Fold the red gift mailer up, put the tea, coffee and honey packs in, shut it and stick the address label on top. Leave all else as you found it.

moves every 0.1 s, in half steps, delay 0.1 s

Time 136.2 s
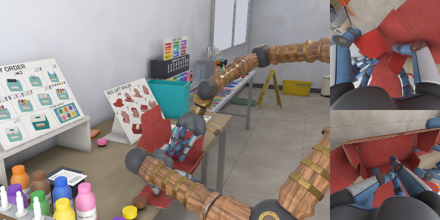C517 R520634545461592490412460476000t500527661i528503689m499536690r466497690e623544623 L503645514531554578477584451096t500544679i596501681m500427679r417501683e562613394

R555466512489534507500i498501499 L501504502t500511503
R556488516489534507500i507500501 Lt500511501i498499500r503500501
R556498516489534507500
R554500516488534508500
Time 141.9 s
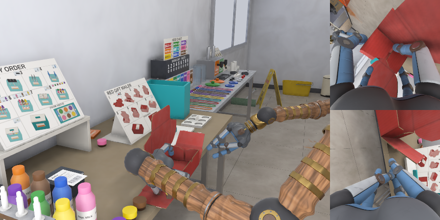C517 R559650575419558495478477595000t500527661i524505688m499536690r467503690e716602608 L503645515531554578477584452096t500544679i578500683m500427679r426502683e562613395

Ri507495502
hold
Ri507496502
Ri507499501
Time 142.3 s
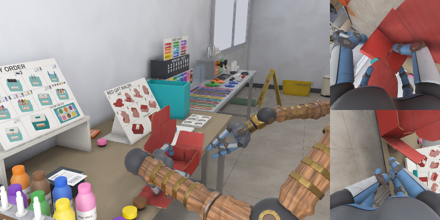C517 R559650575419558495478477595000t500527661i529501690m499536690r467503690e716602608 L503645515531554578477584452096t500544679i578500683m500427679r426502683e562613395

Ri507500501
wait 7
R501498498
hold
hold
hold
Ri500505500
hold
hold
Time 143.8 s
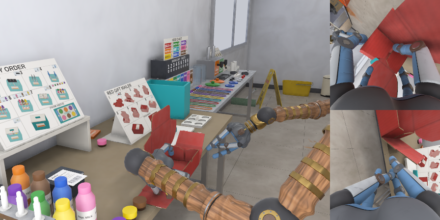C517 R559650575419558495478477595000t500527661i529504689m499536690r467503690e716602607 L503645515531554578477584452096t500544679i578500683m500427679r426502683e562613395

Ri502501500
hold
Ri501500500
Ri501500500
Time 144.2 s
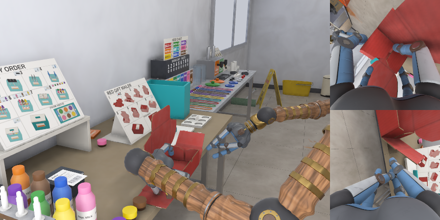C517 R559650575419558495478477595000t500527661i525505688m499536690r467503690e716602607 L503645515531554578477584452096t500544679i578500683m500427679r426502683e562613395

Ri501500500
hold
R510496499i503500500
R525494501i508500502
R531492500 Lt500502500
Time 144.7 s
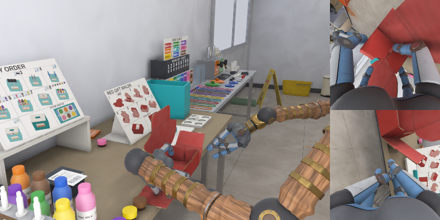C517 R560650575419558495478477595000t500527661i519505687m499536690r467503690e718601607 L503645515531554578477584452096t500544679i578500683m500427679r426502683e562613395

R523494500 Lt500503499
R512496499i507500502 Lt500504499
Ri501500500 Lt500505499
R502498499i502500500 Lt500507501
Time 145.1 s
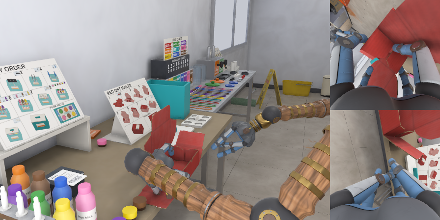C517 R564649576419558495478477595000t500527661i525505689m499536690r467503690e721600607 L503645515531554578477584452096t500543678i578501682m500427679r426503683e562613395

Ri503500500 Lt500508502
Ri508500501
Rt500495504i511500502m500502500r496500500
Rt500466521i528499503m500517501r477499502
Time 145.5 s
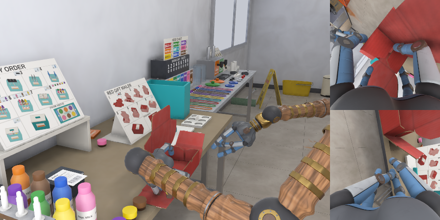C517 R564649576419558495478477595000t500527661i529505689m499536690r467503690e721600607 L503645515531554578477584451098t500545678i578501682m500427679r426503683e562613395

Rt500427530i553497499m501544499r453498500
Rt500396520i563496493m501558494r441497494
Rt500398498i555496489m501553490r448498490
Rt500435489i533498490
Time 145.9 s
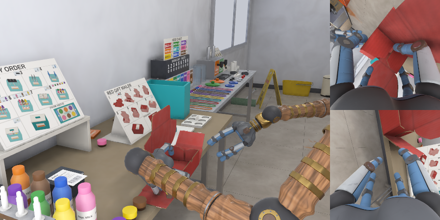C517 R564649576419558495478477595124t500438691i584502688m500581689r419501689e721600607 L503645515531554578477584451098t500545678i578501682m500427679r426503683e562613395

Ri517499493m500521492r479500492
Rt500490495
Rt500496498
Rt500506502i498500501m500498501r502500501
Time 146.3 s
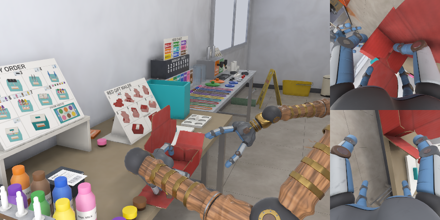C517 R564649576419558495478477595196t500391679i609500679m500609679r391500680e721600607 L503645515531554578477584451098t500545678i578501682m500427679r426503683e562613395

Rt500537511i482501507m500481507r519501507
Rt500576510i456503512m500455512r546502512
Rt500604492i433505509m499434509r562503509
Rt500599471m499445504r557502504
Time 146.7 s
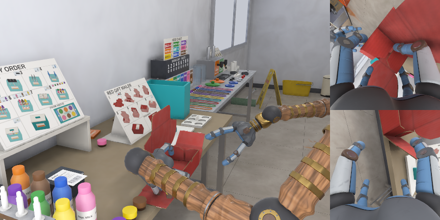C517 R564649576419558495478477595118t500445691i583502688m500582689r418502689e721600607 L503645515531554578477584451098t500545678i578501682m500427679r426503683e562613395

Rt500561473i468502500m499468500r534501500
Rt500525484i490501500m500490500r514501499
Rt500509493i491500499m500492499r510500499
Rt500506495i491500499m500491499
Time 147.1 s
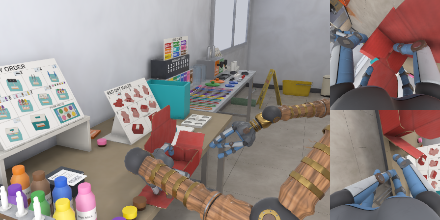C517 R564649576419558495478477595000t500524663i541505691m499541691r462503690e721600607 L503645515531554578477584451098t500545678i578501682m500427679r426503683e562613395

R491502498t500505496
R477504498t500502499m500497499
R465506499t500501499m500496499e459510509
R461508500
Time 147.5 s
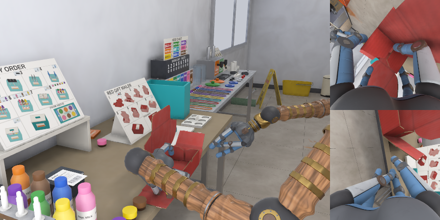C517 R561650576419558495478477595000t500527661i532505690m499536690r468503690e717601608 L503645515531554578477584451098t500545678i578501682m500427679r426503683e562613395

R471506502t500503497
R487500499
hold
hold
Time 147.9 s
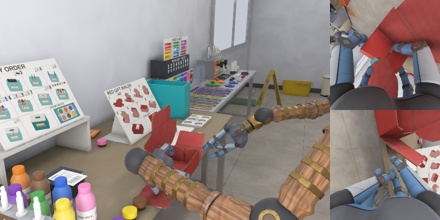C517 R556651576419558495478477595000t500528661i532505690m499536690r468503690e713602609 L503645515531554578477584451098t500545678i578501682m500427679r426503683e562613395

Rt500502498
R486500504
R462500513501502504500t500501498
R448490506500502506500t500501499
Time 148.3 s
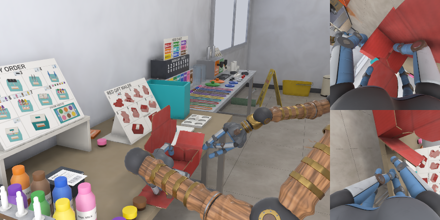C517 R552651577418557496478476595000t500527661i532505690m499536690r468503690e710604608 L503645515531554578477584451098t500545678i578501682m500427679r426503683e562613395

R452472484499502504500t500501499
R459460464499502502500t500503498
R463454454t500504496i502500500e449520495
R462456452498500499500t500501499e442512501
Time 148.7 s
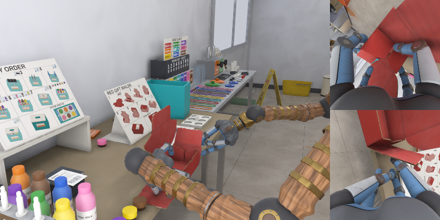C517 R542643572417556496480477595000t500527661i531506690m499536690r468503690e699608607 L503645515531554578477584451098t500545678i578501682m500427679r426503683e562613395

R460458453495498497500t500502498i502500500m500497499
R462464450497496490500t500500499
R465470447503494482500t500500499 Lt500500501
R470476452507492473500i503496501m500499500e387464535
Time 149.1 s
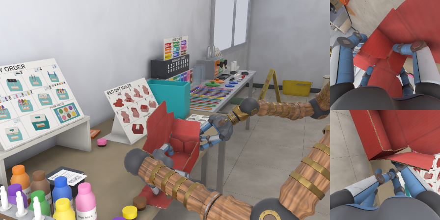C517 R534636562421561492476481595000t500526661i529510688m499534690r468503690e684608609 L502645514531553579478585452094t500541677i579500682m500427679r427504683e562613394

R478488467512490468500t500502498m500499500 Lt500505503i495502500r503499500
R485500477513488463500i508489503 Lt500511504
R489508482512488459500t500503498i510486504m500498500 Lt500515503i495501500r508498500
R491512488510484462500i512485504 L508504506501502502500t500517502i497499500
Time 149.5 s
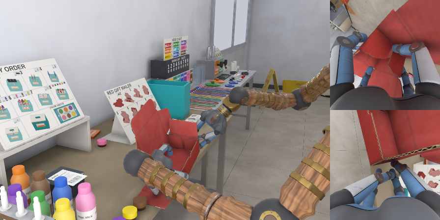C517 R532636559439579493465482592000t500527661i520515685m499536690r468503690e663596617 L502645514531553579478585451095t500542679i579503682m500427679r423506683e562613394

R495518489509480466500i513483504m500497500
R496520493512474474500t500501499i523481506m500496499e431440519 L505504503
R495522495514468484500i526479508e447446519
R495522497514466490500t500501499i528479508m500497499
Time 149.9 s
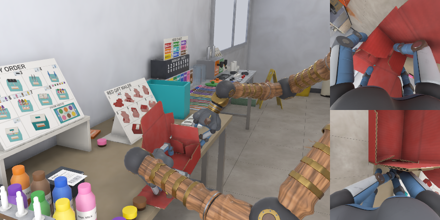C517 R532639561455589492448481584000t500527661i514515683m499535690r468503690e651584622 L502645515531554578477584450099t500546678i580503682m500427679r424506683e562613394

R492524494514466492500t500500501i530478508m500497499
R493522489512472492500i534481508
R493520483509480495500t500501499i536480509
R494518479507486496500t500504497i538479509m500498500 Lt500498501
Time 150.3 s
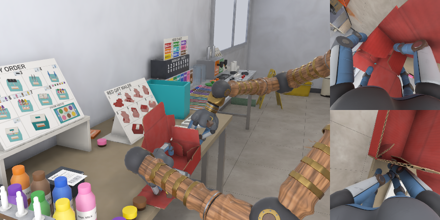C517 R531641563458590490435477572000t500527661i513512683m499535690r468503690e650580624 L503645515531555578477584450099t500546678i580502682m500427679r424505683e562613394

Ri541478509 Lt500497502
Rt500502498i544478509 Lt500495502
R497512474507496494500i546477509m500496499 Lr507500500
Ri549476508 Lt500500501i495501500
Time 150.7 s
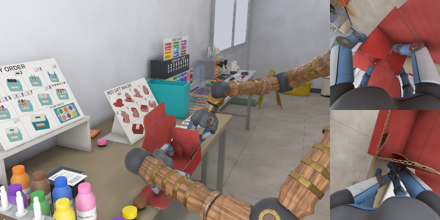C517 R531641564458590490434477571000t500528661i516509685m499537691r468503690e650580624 L503645515531554578477584451094t500541680i580501682m500427679r425503683e562613394

Ri552475507 Lt500504499
R494512472t500501499i556475506
Ri559475506
R495510474i561476506m500498499 Lt500506499r506499500
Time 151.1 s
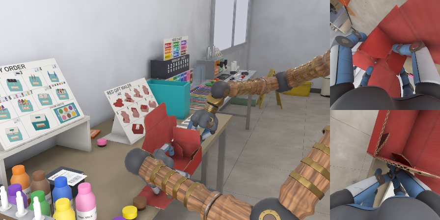C517 R531641564459591491433477571000t500527661i514506685m499536690r468503690e649579624 L503645515531554578477584451095t500542679i581502682m500427679r426504683e562613394

R499510480t500500499i562476505 Lt500508500
R502510485i560476505 Lt500510500
R503512487i556478505m500501500 Lt500510501i494498500
R501510489t500501499i555479504 Lt500508502
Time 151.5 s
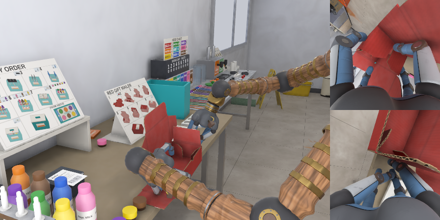C517 R532641566459591491433476571000t500527660i523502687m499535690r468503690e651579625 L503645515531554578477584451098t500546678i581503682m500427679r426505683e562613394

R502508493t500502499i554480503m500497500e492490502
R505506495i552482503e495490504
R505506496t500502499e499494502
R506506498t500501499i547484501m500498500
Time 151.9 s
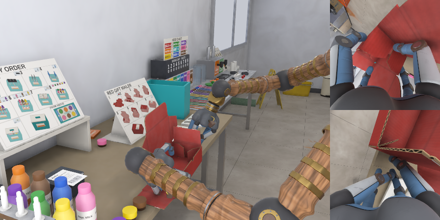C517 R534641569460591492433476570000t500527661i533499690m499536690r468503690e652578626 L503645515531554578477584451098t500545678i581502681m500427679r426504683e562613394

R506504498i545485500m500497499
R506504498t500502499i542486499m500496499
R502504493t500501499i537491499
Ri533494499m500498500
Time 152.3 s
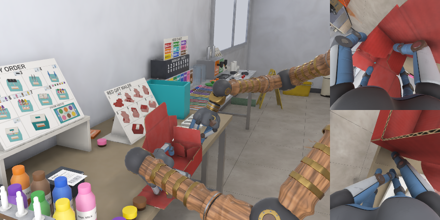C517 R535641571460591492433477570000t500528661i545495692m499535690r468503690e654577627 L503645515531554578477584451098t500545678i581503681m500427679r426504683e562613394

Rt500503498i535495499
Rt500501499i534496499m500497500
R497504490i532494499m500495499
R501504498t500502498i529495500m500495499
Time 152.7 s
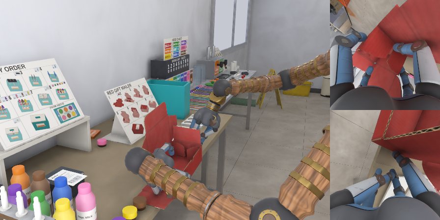C517 R535641571460591492432477570000t500527661i547497692m499537691r468503690e655577627 L503645515531554578477584451098t500545678i581503681m500427679r426504683e562613394

R505504505t500501499i527497500m500497499
R507502511i522496500m500497499
R510502514i517499500
R518508520i511501500e522498506
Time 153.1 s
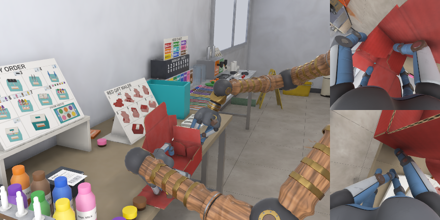C517 R537642574460591491432477569000t500527661i559495692m499536690r468503690e658577628 L503645515531554578477584451098t500545678i581502681m500427679r426504683e562613394

R526512526i505502500e531498508
R531512531i499503500e538498508
R530512527i494503500
R517506516i483507500
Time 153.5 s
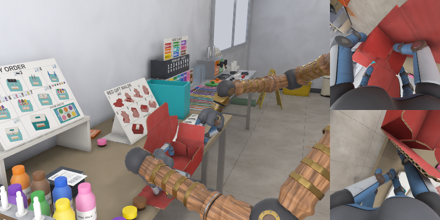C517 R543645580460591491432477569000t500527661i562499692m499536690r468503690e666577629 L503645515531554578477584451098t500545678i580502681m500427679r427504683e562613394

R505502505i479506499
Ri482505498m500498499
Ri483502498
R506498500i488501498m500499500
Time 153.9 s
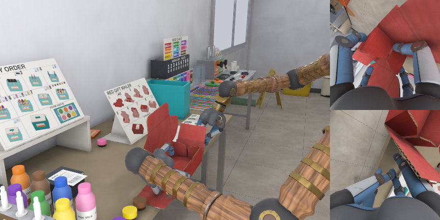C517 R543645581460591491432477569000t500527661i540505691m499535690r468503690e667577629 L503645515531554578477584451098t500545678i580502681m500427679r428504683e562613394

R528494513m500501500
R555490518i496500499
R577488502m500498500e571494510
R587486476t500501499m500495500e568496506
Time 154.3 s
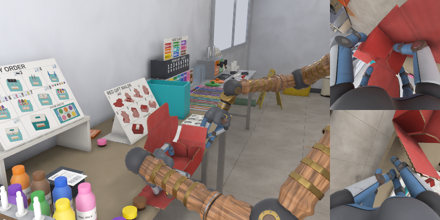C517 R554643583460591491432477569000t500528660i532505690m499537690r468503690e678577631 L503645515531554578477584451098t500545678i580502681m500427679r428504683e562613394

R582478452502496501500e554498502
R566466436507492502500m500496499e527496501
R531452423514488505500t500501499e476490504
R498442416519484507500e429484507
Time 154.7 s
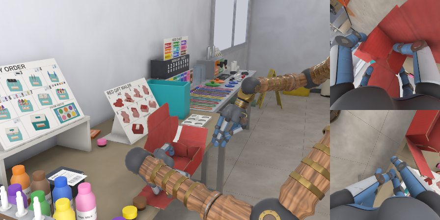C517 R568636571458590494429471564000t500527661i532505690m499536690r468503690e684576631 L503645515531554578476584451098t500545678i580502681m500427679r428504683e562613394

R482438412523480508500m500496499
R479438415523480508500m500497500
R483444424519484507500
R486452435514486506500e410478489
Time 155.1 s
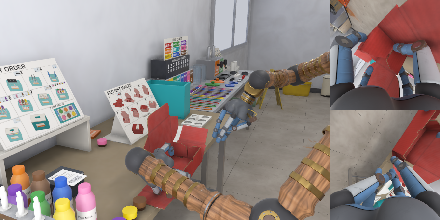C517 R564623553452588502424457548000t500527661i532505690m499537691r468503690e663572631 L503645515531554578477584451098t500545678i580502681m500427679r428504683e562613394

R490466455512490505500t500504497m500497499
R495480472507494504500m500496499
R499492488t500501499m500498499
Rm500496499
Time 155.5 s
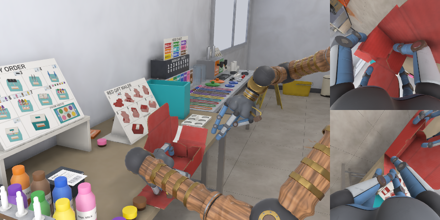C517 R562618547450586505423452542000t500528660i532505690m499537691r468503690e653569630 L503645515531554578477584451098t500545678i580502681m500427679r428504683e562613394

Rt500500499
Rt500501498m500498499
Rt500499500i501500500r499500500
Rt500480514i514499501m500512501r485500501
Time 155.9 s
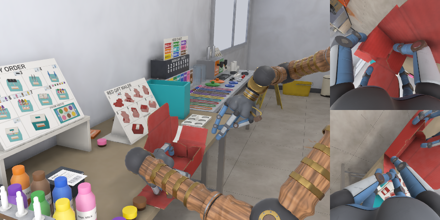C517 R562618547450586505423452542000t500527660i532505690m499536690r468503690e653569630 L503645515531554578477584451098t500545678i580502681m500427679r428504683e562613394

Rt500443529i540497501m501539501r467499502
Rt500408527i563496494m501554496r443498496
Rt500387504i560496489m501558489r436497488
Rt500420492i538497490m500538490
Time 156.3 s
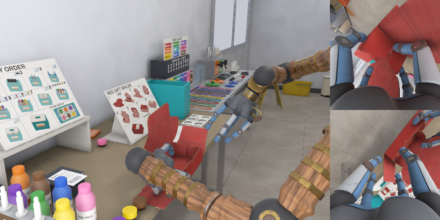C517 R562618547450586505423453542130t500435691i587502687m500584688r418501688e653569630 L503645515531554578477584451098t500545678i580502681m500427679r428504683e562613394

Ri523498492m500523492
Rt500486494m500512495r489500495
R499498498r495500498
Rt500499500i501500499m500503499r499500500
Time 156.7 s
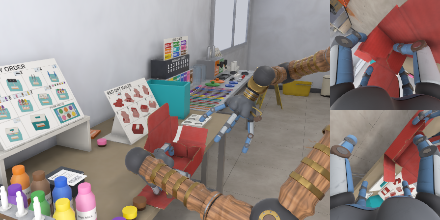C517 R562618547450586505423453542196t500391679i609500680m500608679r391500679e653569630 L503645515531554578477584451098t500545678i580502681m500427679r428504683e562613394

Rt500526509i489501504m500491504r512500506
Rt500565512i462503511m500464511r531502511
Rt500597500i433505510m499439512r557503511
Rt500611470i437504506m499438506r564503506
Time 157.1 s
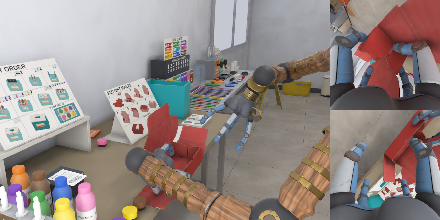C517 R562618547450586505423453542108t500453691i577503689m500580689r418502689e653569630 L503645515531554578477584451098t500545678i580502681m500427679r428504683e562613394

Rt500575469i460503501m499459501r545502501
Rt500536479i485501499m500483499r522501499
Ri490501499m500492499r510500499
Rt500505496m500491499r507500499
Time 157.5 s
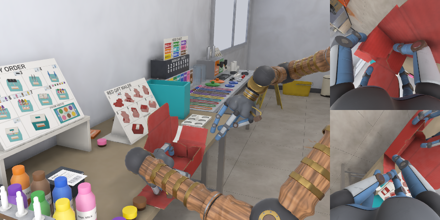C517 R562618547450586505423453542000t500526662i537505690m499540691r462504691e653569630 L503645515531554578477584451098t500545678i580502681m500427679r428504683e562613394

R493500498502496499500i495500499
R461506494505486495500
R429512490508476490500e436464493
R416514490509470487500e424456488
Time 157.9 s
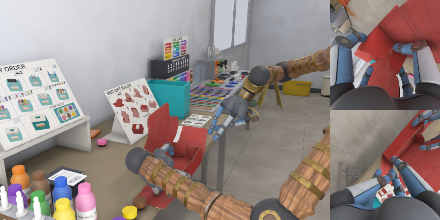C517 R554620546453588503417455532000t500528661i532505689m499536691r467504690e646565629 L503645515531554578477584451098t500545678i580502681m500427679r428504683e562613394

R414512488509468489500e425460483
R416514488508468490500e427466476
R416514490508470490500e428468472
R416518490509470489500t500502498m500496499e426472466
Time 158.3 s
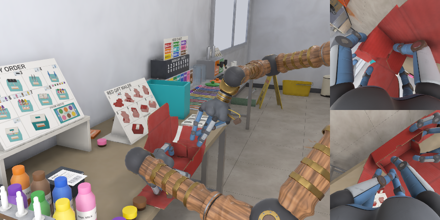C517 R535623544461592499408461509000t500528661i532505689m499536691r467504690e629557624 L503645515531554578477584451098t500545678i580502681m500427679r428503683e562613394

R419530491508472490500e432484463
R432552496505478488500t500501499e444502462
R450572499503482489500t500502498m500497499e456520462
R463584502502488491500e468530465
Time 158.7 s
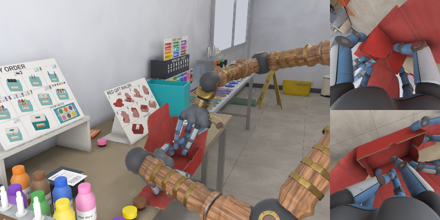C517 R520634542471596497405471490000t500527661i532505689m499536690r467504690e616556616 L503645515531554578477584451098t500545678i580502681m500427679r428503683e562613394

R472582504502492493500m500498499
R486562502501496496500m500499500
R498540501
R502528501m500501500
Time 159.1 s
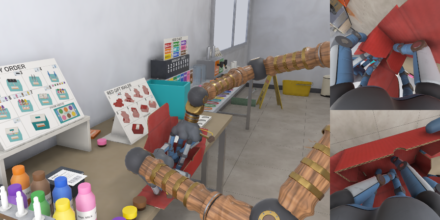C517 R516648543475597496404475487000t500528660i532505689m499537690r467504690e613562611 L503645515531554578477584451098t500545678i580501681m500427679r428503683e562613394

R504524501m500499500
R502514499
R502508499m500495499
Rt500502498m500497500
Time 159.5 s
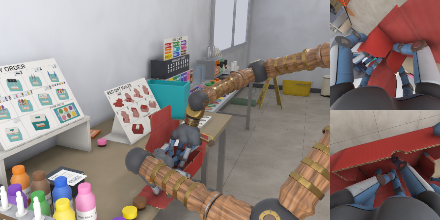C517 R516651543474597497404474487000t500528660i532505689m499536690r468504689e613564610 L503645515531554578477584451098t500545678i580501681m500427679r428503683e562613394

Rm500497500
Rm500497499 Lt500499501r489500500
Rm500495499 Lr484500499
Rt500501499 Lt500498501r484500498
Rt500501499 Lt500500501r494500499
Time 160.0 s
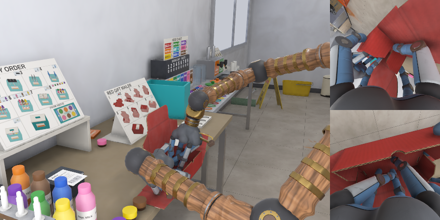C517 R516651543474597497404474487000t500528660i532505689m499537690r468504689e613564610 L503645515531554578477584451096t500543679i580500681m500427679r416503683e562613394

Rm500496499 Lt500502501r503500500
Rt500501499r499499501 Lt500505501r511500501
hold
hold
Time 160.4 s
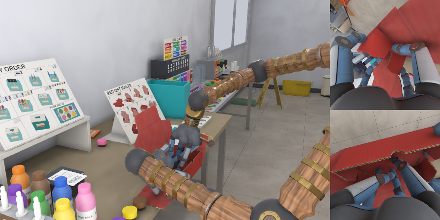C517 R516651543474597497404474487000t500527661i532505689m499536690r469504690e613564610 L503645514531554578477584451096t500543679i580500681m500427679r416503682e562613394

Rt500500499r503499499
Rr505499498
Rr504499499
Rt500502499r498499500
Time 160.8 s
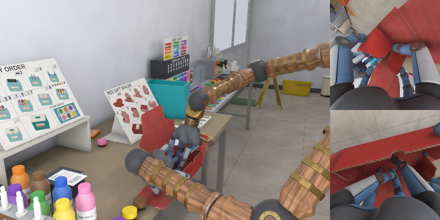C517 R516651543474597497404474487000t500526661i531505689m499535690r472504689e613564610 L503645514531554578477584451096t500543679i580500681m500427679r419503683e562613394

Rr495499501
R504498501
R508464500501500502500t500500499i501501501r493499501e501478510
R517424502500502506500t500501498i501500501r494499501e511462524 Lt500502500r501500501
